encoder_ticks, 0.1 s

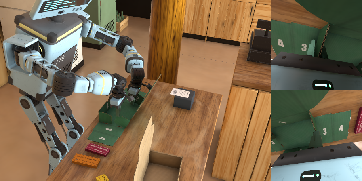R joints 106 27 -105 91 87 -74 62, 509 -127 99, 2 0 -100, 3 -100 0, 0. L joints 84 25 -84 81 74 -85 57, 497 127 20, -10 0 -99, 3 -100 0, 14. Torso joints 470. Base. Camera 1094 -1428 1148, -30 79 -53, 93 37 4
3253,2359,857,3079,3039,1207,2755,0,2999,2329,1087,2966,2887,1084,2701,14,470,0,0,2048

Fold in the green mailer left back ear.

3247,2377,844,3132,2990,1233,2803,0,2998,2335,1088,2984,2890,1076,2715,14,470,0,0,2048
